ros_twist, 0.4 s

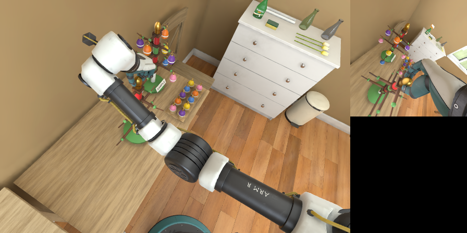R 602 -396 406, 0 -1 -100, -1 -100 1, 23, tips 16 27 124, 24 64 125, 6 66 126, -10 42 56, -22 41 51. Base. Camera 341 -32 904, 13 -52 -84, -86 -48 16

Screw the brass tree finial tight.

twist: {linear: {x: -0.001, y: -0.001, z: 0.000}, angular: {x: 0.00, y: 0.00, z: -0.25}}
gripper: {position: 0.008}
thumb: {thumb_x: 0.000, thumb_y: 0.000, thumb_z: 0.000}
index: {index_x: 0.000, index_y: 0.000, index_z: 0.000}
middle: {middle_x: 0.000, middle_y: 0.000, middle_z: 0.000}
ring: {ring_x: 0.000, ring_y: 0.000, ring_z: 0.000}
little: {little_x: 0.000, little_y: 0.000, little_z: 0.000}
cmd_vel: {linear: {x: 0.000, y: 0.000}, angular: {z: 0.000}}
